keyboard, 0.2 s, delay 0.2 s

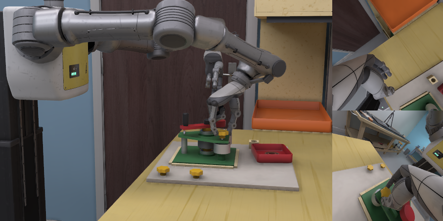R 165 300 1321, -2 100 -1, -95 -2 -31, 15, tips 15 28 134, 17 70 135, 7 48 68, -11 46 60. L 182 223 1679, -13 71 -70, -13 -71 -69, 30, tips 15 -27 135, 26 -74 136, 7 -74 135, -11 -43 71. Base. Camera 411, 0 18 98, 100 0 0

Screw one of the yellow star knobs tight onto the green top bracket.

R> d1 w1 e24 x14
